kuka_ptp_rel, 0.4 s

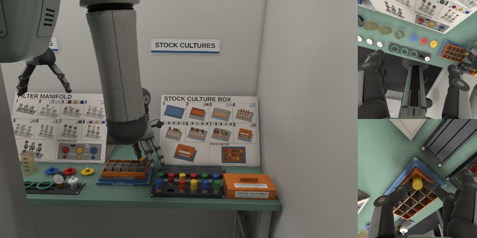R joints 1 5 -4 91 59 -95 92, 432 -312 69, -2 -1 -100, -83 -55 2, 22, tips 0 -20 145, 23 89 139, 0 20 146, -23 89 139. L joints 100 12 -106 99 -75 7 -94, 485 14 334, 0 0 -100, 0 -100 0, 126, tips 0 76 145, 23 -74 147, 0 -74 147, -23 -74 147. Torso joints 931. Base. Camera -487 -269 529, 93 -18 -32, -19 -98 1

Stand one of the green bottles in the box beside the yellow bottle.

R: PTP_REL {A1 -2.73, A2 4.83, A3 -1.01, A4 5.88, A5 0.95, A6 -5.25, A7 0.75}
R: GRIP(24.3)
R: SET_thumb({thumb_x 0.0, thumb_y -0.9, thumb_z 0.1})
R: SET_index({index_x 0.0, index_y 7.8, index_z -5.5})
R: SET_ring({ring_x 0.0, ring_y 10.8, ring_z -7.7})
L: PTP_REL {A1 0.01, A2 0.02, A3 0.02, A4 0.09, A5 -0.01, A6 -0.02, A7 0.07}
